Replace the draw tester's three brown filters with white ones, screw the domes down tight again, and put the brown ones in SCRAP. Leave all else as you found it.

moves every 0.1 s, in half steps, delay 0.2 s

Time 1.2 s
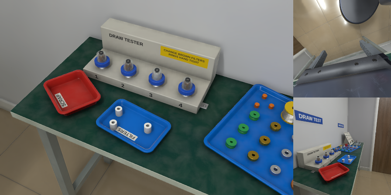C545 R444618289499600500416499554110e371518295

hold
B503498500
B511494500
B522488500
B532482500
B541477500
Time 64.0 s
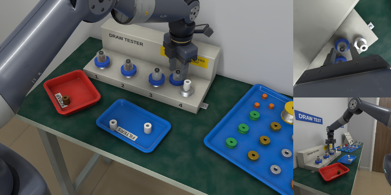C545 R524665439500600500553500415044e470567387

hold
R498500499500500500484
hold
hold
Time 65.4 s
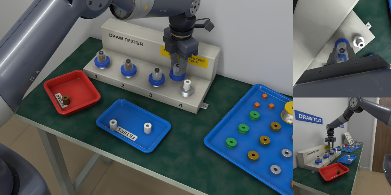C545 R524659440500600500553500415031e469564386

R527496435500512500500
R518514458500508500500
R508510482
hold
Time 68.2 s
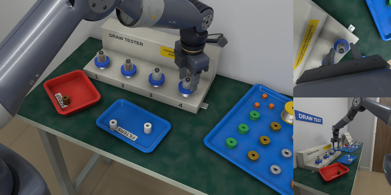C545 R530663425500600500545500410055e473561379

R498504499
R498514499
R499522497
R499520497
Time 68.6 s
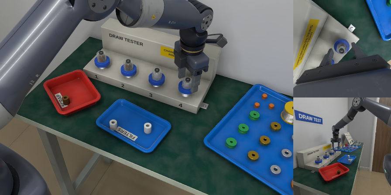C545 R530664425500600500545500410061e473561379

R499514497
R498506499
hold
hold
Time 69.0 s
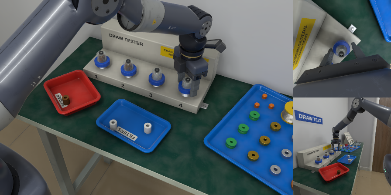C545 R530668425500600500545500411061e474564380

R499498497500500500485
hold
hold
hold
R502498496500504500500
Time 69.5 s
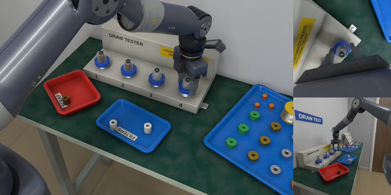C545 R530668426500600500545500411051e474564380

R501498498500542500494
R501498498500588500500
R501498498500614500500
R501500498502618501500
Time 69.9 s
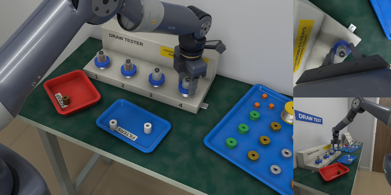C545 R530668426500600500533500406050e474564380

R501498498502620501500
R501498498502620501500
R499500497502620501500
R499500497502622501500
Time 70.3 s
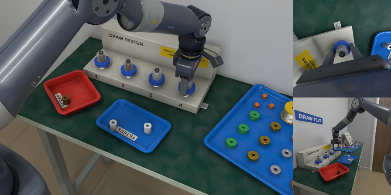C545 R530668426500600499449500414050e474564380

R499500497502622501500
R499500497502620501500
R499498497502620501500
R499498497502620501500
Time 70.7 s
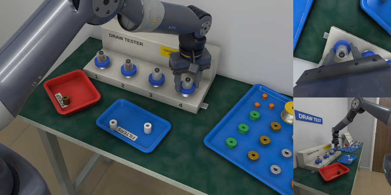C545 R530668426500600499401500486050e474564381

R499498497502620501500
R499500497502622501500
R499500497502622501500
R499498497503620499500
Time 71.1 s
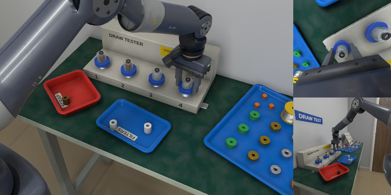C545 R530668426500600499420500560050e474564380

R497498497503620499500
R497498497503620499500
R498498499504622500500
R498500499504620500500
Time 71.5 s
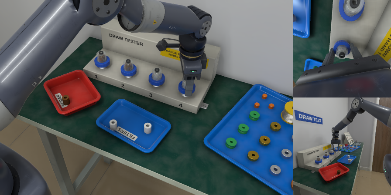C545 R530668426500600499508501600050e474564381

R498500499503620499500
R498498499503622499500
R498500499503622499500
R498500499503620499500
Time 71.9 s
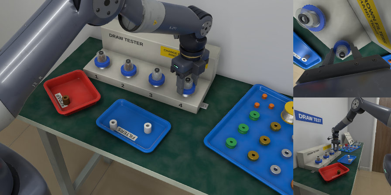C545 R530668425499600499583501556050e474565381

R498500499503620499500
R500500500501618498500
R500498500501580498500
R500498500501532498500
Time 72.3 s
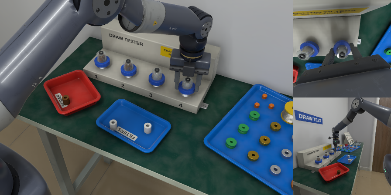C545 R530668425499600500595501469050e474564380

hold
hold
R500498500501500498510
R500498500501500498509
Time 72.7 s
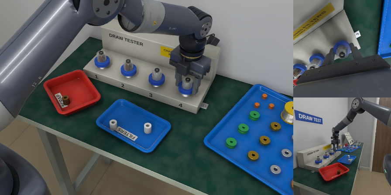C545 R530668425499600500578500438050e474564380

hold
R499498497
R499498497500482500500
R499498497500436500500
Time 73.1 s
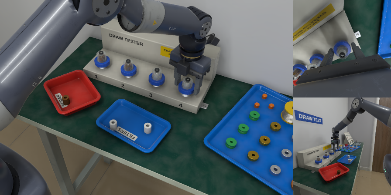C545 R530668426500600500578500438059e474564380

R499500497498398499500
R499498497498382499500
R498498499500380500500
R498498499500380500500
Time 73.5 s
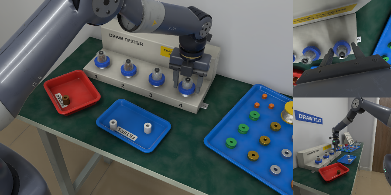C545 R530668425500600500597500476059e474564380

R498498499501382498500
R498498499501380498500
R501498498498380499500
R501500498498380499500
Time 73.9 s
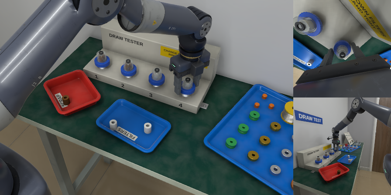C545 R530668426500600500579500561059e474564380

R498500499500382500500
R498498499500380500500
R499498497498380499500
R499498497498380499500
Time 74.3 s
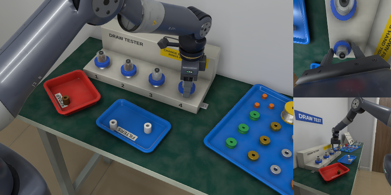C545 R530668426500600500502500600059e474564380

R498498499500380500500
R498498499500382500500
R499498497501380498500
R499498497501380498500
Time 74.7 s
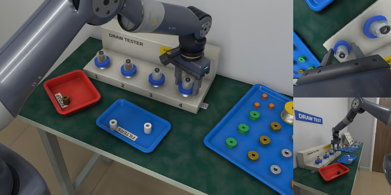C545 R530668426500600500423500563059e474564380

R501498498498380499500
R500500500498380499500
R498500499498380499500
R498498499501380498500
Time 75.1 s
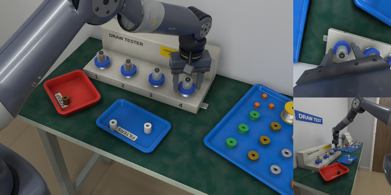C545 R530668425500600500402500479059e474564380

R498498499501382498500
R499498497498382499500
R499498497498380499500
R500498500500380500500
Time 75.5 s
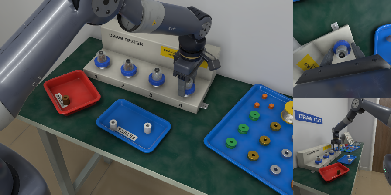C545 R530668426500600500456500410059e474564380

R500498500500400500500
R499498497500446500500
hold
hold
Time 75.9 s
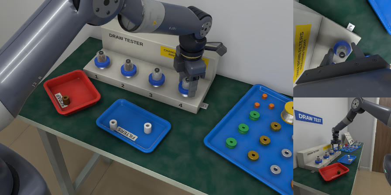C545 R530668426500600500538500407059e474564380

hold
R498498499500500500487
hold
hold
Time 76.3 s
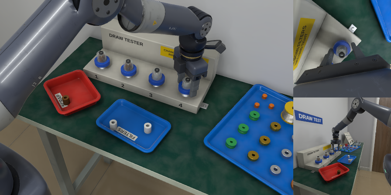C545 R530668425500600500544500410059e474564380

hold
R501498498501520498500
R501500498501566498494
R501500498500604500500
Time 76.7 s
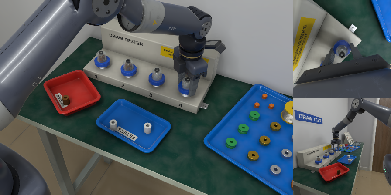C545 R530668426500600500543500410050e474564380

R501500498502616501500
R501500498502618501500
R501500498502620501500
R501500498502622501500
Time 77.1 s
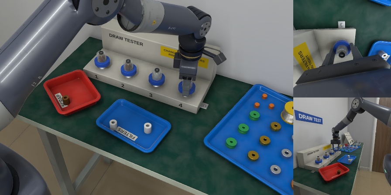C545 R530668426500600500470500405050e474564380

R499500497502620501500
R499500497503620499500
R499500497502620501500
R499500497502620501500
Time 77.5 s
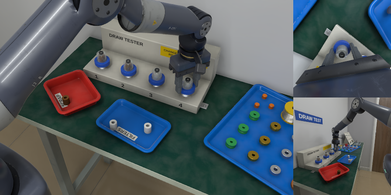C545 R530668426500600500407500464050e474565381

R499500497500622500500
R499500497500622500500
R499500497502620501500
R499500497502620501500
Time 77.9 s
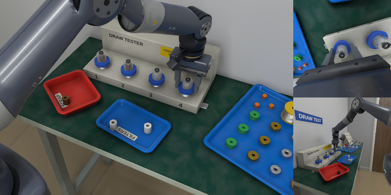C545 R530668426500600499414500551050e474565381

R499500497502620501500
R499500497502618501500
R499500497502620501500
R498500499503620499500
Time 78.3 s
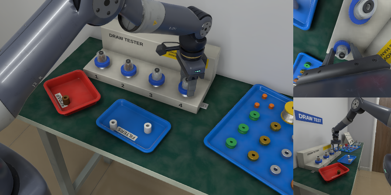C545 R530668426500600499486501599050e474565381

R498500499503620499500
R498500499503620499500
R498500499503620499500
R498500499503620499500
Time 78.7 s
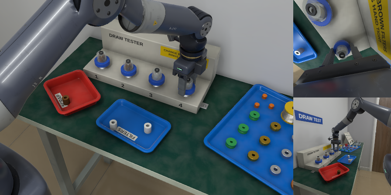C545 R530668425499600499569501572050e474565381

R498500499503620499500
R498500499503618499500
R498500499501620498500
R498500499501602498500
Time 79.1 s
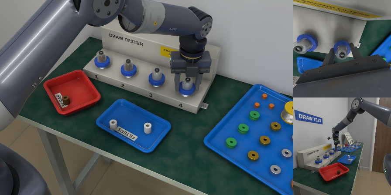C545 R530668425499600500600501491050e474565380

R500500500501554498500
R500500500501518498500
hold
hold
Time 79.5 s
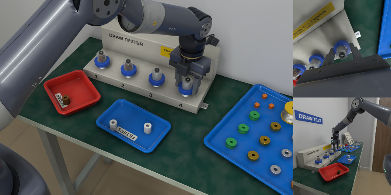C545 R530669425500600500578500438050e474565380

R500498500501498498510
R500498500501498498509
hold
R499498497
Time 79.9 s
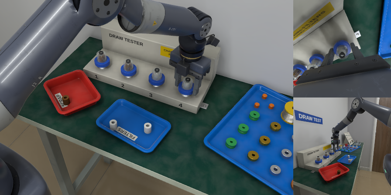C545 R530669426500600500578500437059e474565380

R499498497500482500500
R499498497500436500500
R500498500498396499500
R500498500498382499500
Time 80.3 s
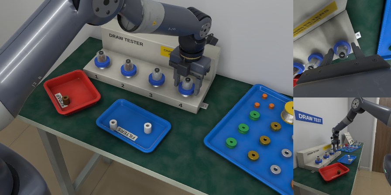C545 R530669426500600500585500447059e474564380

R498498499500382500500
R499498497500380500500
R499498497501380498500
R498500499500380500500
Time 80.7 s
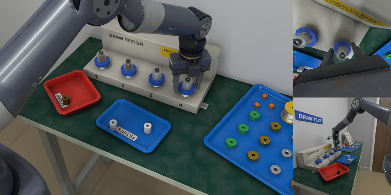C545 R530669426500600500595500531059e474565380

R498498499498380499500
R501498498498380499500
R499498497500380500500
R499500497500380500500
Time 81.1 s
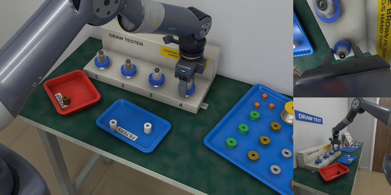C545 R530669426500600500535500594059e474565380

R498498499501380498500
R498498499500382500500
R498498499498382499500
R501500498498380499500
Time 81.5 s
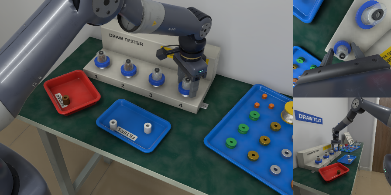C545 R530669425500600500457500591059e474564380

R500498500500380500500
R499498497500380500500
R499498497501380498500
R498498499501382498500
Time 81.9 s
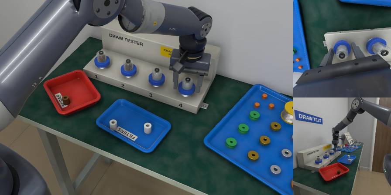C545 R530669426499600500401499512059e474565380

R498498499499380497500
R498498499498380499500
R501498498498380499500
R501500498500380500500
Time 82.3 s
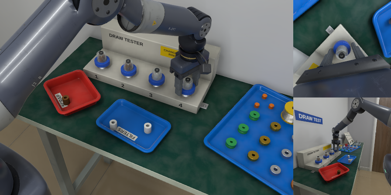C545 R530669426500600500429500430059e474564380

R498500499500380500500
R498498499501380498500
R498498499501398498500
R499498497500446500500
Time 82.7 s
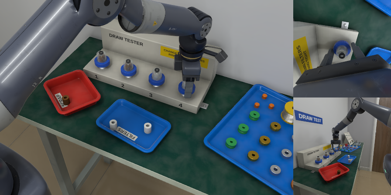C545 R530669426500600500510500401059e474565380

R499498497500484500500
hold
hold
R500498500500500500487
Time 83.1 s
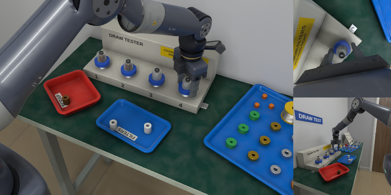C545 R530669425500600500545500411059e474564380

hold
hold
hold
R499500497500520500500
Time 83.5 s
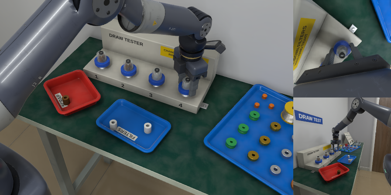C545 R530668426500600500545500411050e474564380

R499500497500566500494
R499500497500602500500
R498500499500616500500
R498500499502620501500
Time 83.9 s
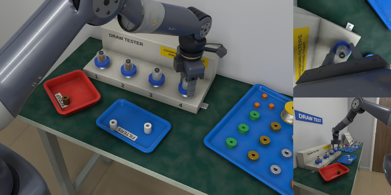C545 R530669426500600500514500401050e474564380

R498500499502622501500
R498500499502620501500
R498500499502620501500
R498500499502620501500
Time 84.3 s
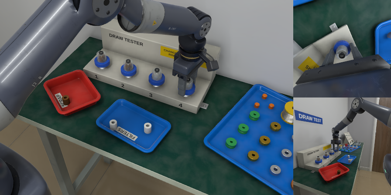C545 R530669426500600499431500427050e474565381

R498500499502620501500
R498500499502618501500
R498500499503620499500
R498500499503622499500
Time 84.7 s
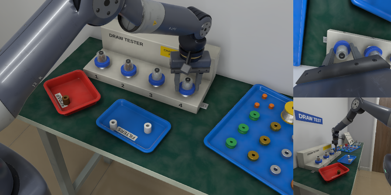C545 R530669426500600499400500508050e474565381

R498500499502620501500
R498500499502620501500
R500500500503620499500
R500500500503620499500
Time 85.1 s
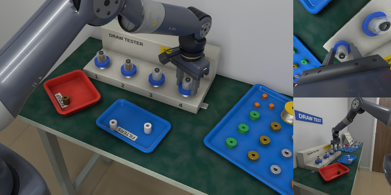C545 R530669426500600499445501583050e474565381

R501500498503620499500
R499500497503620499500
R499500497503620499500
R499500497503620499500
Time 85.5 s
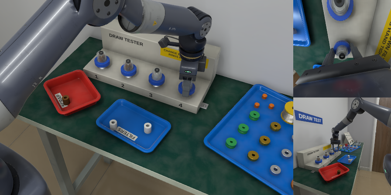C545 R530669426500600499531501595050e474565381

R499500497503620499500
R499500497503620499500
R499500497503620499500
R499500497501620498500
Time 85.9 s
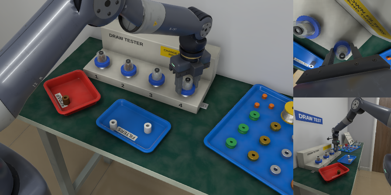C545 R530669426499600499594501535050e474565381

R499500497501620498500
R499500497501602498500
R499500497501554498500
hold
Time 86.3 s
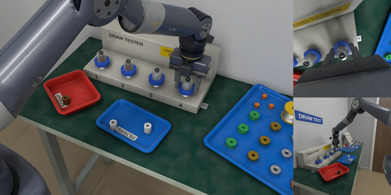C545 R530669426499600500586501450050e474565380

R499500497500502500500
hold
hold
R499500497500500500510
R499500497500500500509
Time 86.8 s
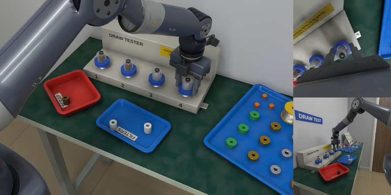C545 R530669426500600500578500438050e474565380

hold
hold
R498496499501482498500
R498498499499438497500
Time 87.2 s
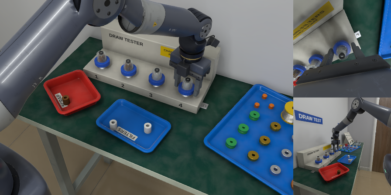C545 R530669425500600500578500437059e474565380

R500498500498400499500
R500498500500388500500
R499498497500386500500
R499498497500384500500
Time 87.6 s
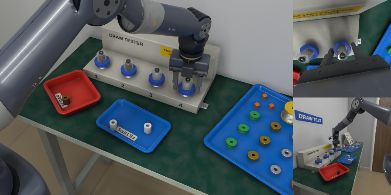C545 R530669426500600500599500485059e474565381

R498498499498384499500
R498498499499384497500
R498498499500386500500
R501498498500386500500
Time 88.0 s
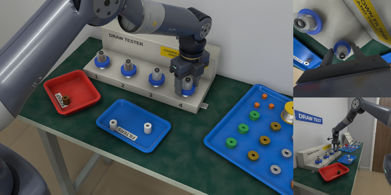C545 R530669426500600500582500557059e474565381

R501500498500384500500
R498498499500384500500
R498498499498386499500
R499498497499386497500
